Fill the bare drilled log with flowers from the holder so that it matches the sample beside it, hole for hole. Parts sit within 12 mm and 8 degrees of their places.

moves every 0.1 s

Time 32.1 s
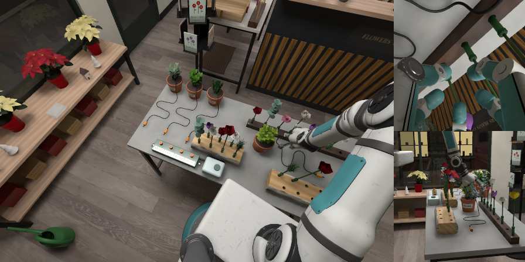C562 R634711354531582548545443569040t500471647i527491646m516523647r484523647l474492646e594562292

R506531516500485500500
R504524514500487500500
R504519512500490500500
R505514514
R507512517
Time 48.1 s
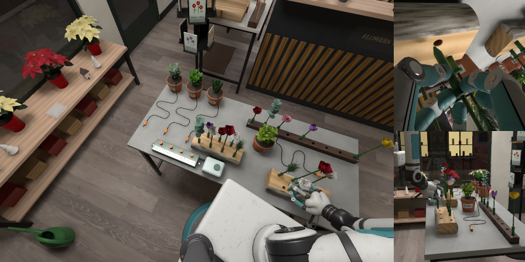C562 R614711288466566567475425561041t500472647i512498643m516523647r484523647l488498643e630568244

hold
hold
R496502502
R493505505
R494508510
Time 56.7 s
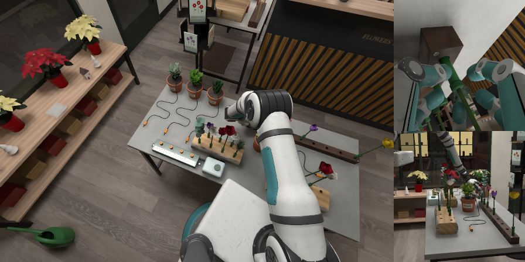C562 R587727393567568531561426528041t500472647i526491646m517523647r483523647l474492646e550598318

hold
R500498499
hold
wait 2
R501499498
hold
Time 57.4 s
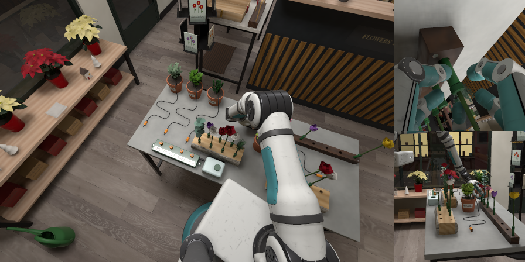C562 R588728393567568532561426528041t500472647i526491646m517523647r483523647l474492646e551599318

hold
R501498499
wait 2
R500499498i494502501l506502501
Ri491503498l510503498
Ri490503497l510503497
Ri488504495l512503495
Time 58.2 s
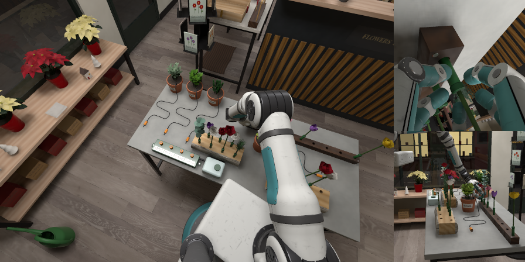C562 R588728393567568532561426528041t500472647i519494645m517523647r483523647l481494645e551599318

Ri489503495l511503495
Ri490503496l510503496
Ri490503495l510503495
Ri490502495l510503495
hold
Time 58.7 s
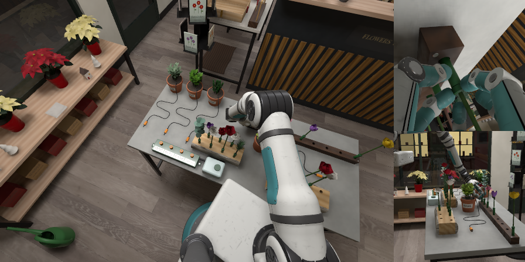C562 R588728393567568532561426528041t500472647i514497643m517523647r483523647l487497643e551599318

Rl510501495
hold
hold
R500490499
R500479498
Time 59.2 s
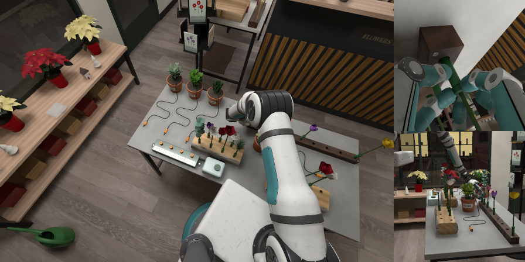C562 R588726393567567532561426528041t500472647i514497643m517523647r483523647l488497643e551598318

R498467497500498500500
R496459494500495500500
R492451490500489500500
R489448486500485500500
R490447481500483500500
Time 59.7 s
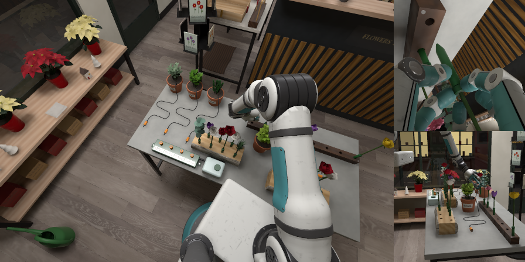C562 R585704390561568541556426537040t500472647i513497643m517523647r483523647l488497643e551575310

R495448476500482500500
R506453470500484500500
R516458465499486500500
R524465461499489500500
R529470460500491500500
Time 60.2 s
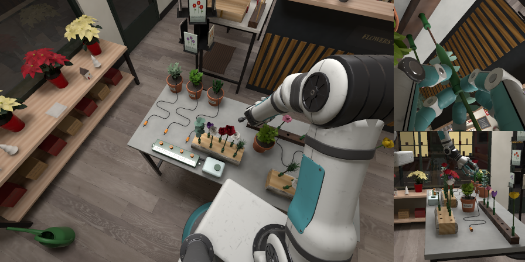C562 R589681374547568556544427552040t500472647i513497643m517523647r483523647l488497643e558548290

R533475460500493500500
R536477461500494501500
R539479463500496500500
R541480465500497500500
R543481467500498500500
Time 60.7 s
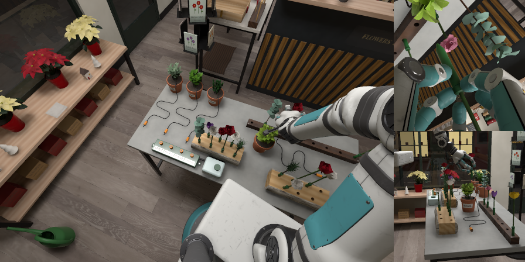C562 R608669355540568561539427556040t500472647i513497643m517523647r483523647l488497643e568536270

R545481469
R546483470
R547485471
R546487471500501500500
R543489470
